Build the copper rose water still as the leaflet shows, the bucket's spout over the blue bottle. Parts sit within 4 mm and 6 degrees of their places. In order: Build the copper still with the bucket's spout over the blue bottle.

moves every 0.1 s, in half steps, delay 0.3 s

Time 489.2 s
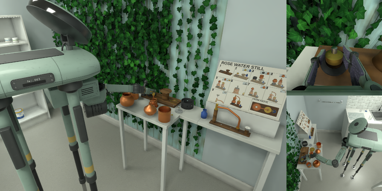C526 R514667620551542575583499444050e399625542

R500502500500500500505
hold
hold
hold
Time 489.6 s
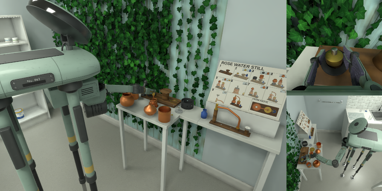C526 R513667620551542575583499444055e399625542

R499502501501500501504
hold
hold
hold
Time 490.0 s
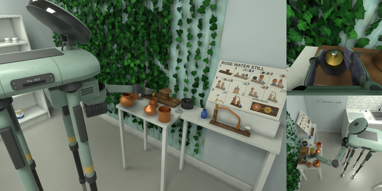C526 R514667620552542575583498444056e399625542

hold
hold
R500502500499500501505
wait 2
R503502497500502500500
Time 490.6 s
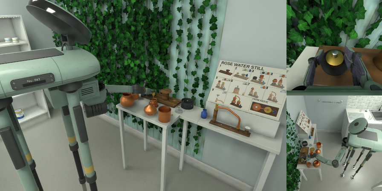C526 R513667620551542575583499444060e399625542

R501494496
R499480493
R494462492
R494450489e489454500
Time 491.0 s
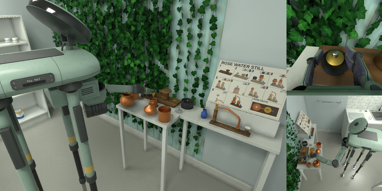C526 R513668621551542575583499444065e399625542

R503438483499502501500
R514428472499504501500
R528430455497506503488
R545440437497508503500e520444505
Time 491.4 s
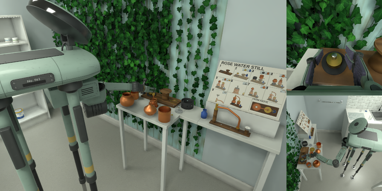C526 R512661619552542575582499443065e397620542

R559454426497510503500e528452508
R566466419497510503500e540464511
R566478419496510504500e547474512
R569488416496510504500e550480512
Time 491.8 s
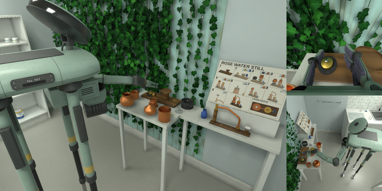C526 R518647609554544572580499440057e398607542

R570492417497512506500e555484512
R570498417497512506500e558490512
R570502417496512504500e562492511
R569506419496512504500e565492508
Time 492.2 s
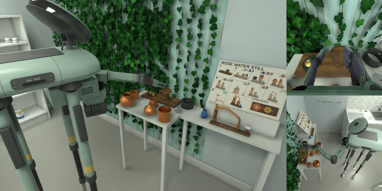C526 R533641592558547566575500434053e408601545

R570508417496512504500e567494506
R570512420496512504500e572498504
R571516422494512506500e574504502
R573516420494512506500e581504498
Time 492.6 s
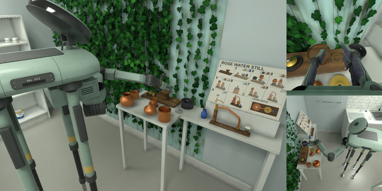C526 R548641574562551560569501428053e421599547

R570518420496512504500e578508495
R571522419497512503500e583506489
R571524424497510503500
R571524424496510504500
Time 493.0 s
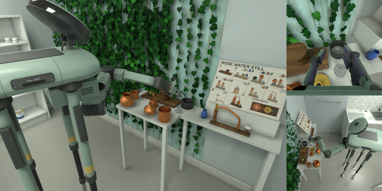C526 R564644558564556552563501422053e437599548

R571528427496510504500
R573532429497510503500
R569536436497508503500e576518471
R563540447499506501500
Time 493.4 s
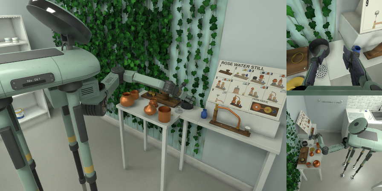C526 R580649541567559546556500417053e455602546

R549538467499504501500
R532534490
R517522503
hold
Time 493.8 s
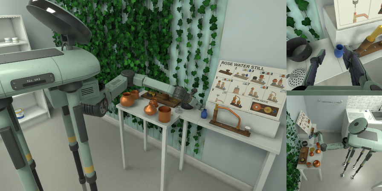C526 R595657528568561541552500414053e472606540

R501502501
hold
R500500503500502500500
R499500501
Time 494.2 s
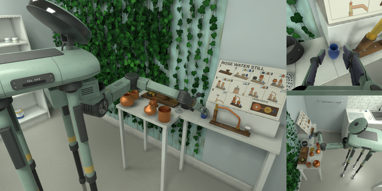C526 R600662526568562540551500414053e477610538

hold
hold
hold
R507510504
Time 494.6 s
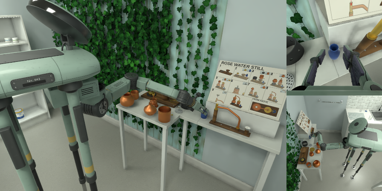C526 R600662527568562539550500413053e476610538

R513522510
R518532513501500499500
R518532513
R516530510
R513522507
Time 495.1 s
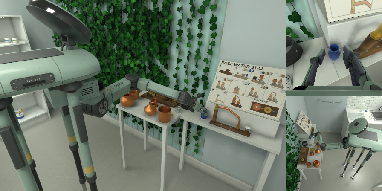C526 R602665528568562539550500413053e477611538

hold
R501504501
R500500500
hold
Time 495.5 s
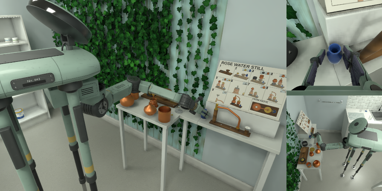C526 R605671530568561540550500414053e479616536

R500500500500498500481
hold
R500500500500500500500
hold
hold
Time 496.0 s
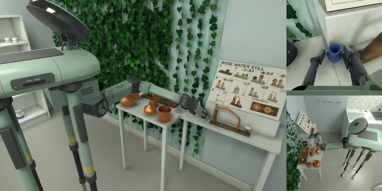C526 R605671530568561540551500414052e480616536

hold
R500498500
R500492500
R500486500
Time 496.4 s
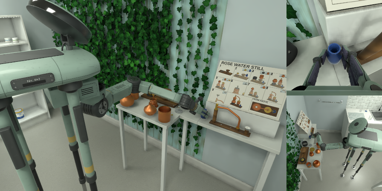C526 R605671530568561540551500414043e480616536

R500482500
R500482500e500482503
R500488500
hold
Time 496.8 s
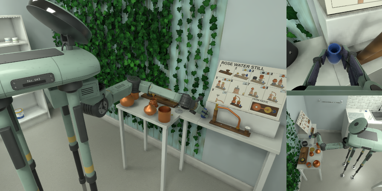C526 R605670530568561540551500414042e479615536

hold
hold
R494488497
R487476496500496500500
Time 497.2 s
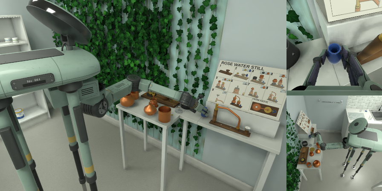C526 R605667530568561540551500414042e479613536

R466466500500490500500
R445464508500484500500
R427464523500476500500
R418468540500468500500
R420476553499464501500e465476516
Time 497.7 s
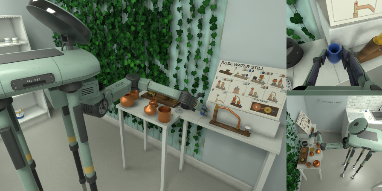C526 R601663530567561542553500415042e478610537

R426482559500464503500
R430486563501462501500
R435492563500462500500
R440494567500462500500
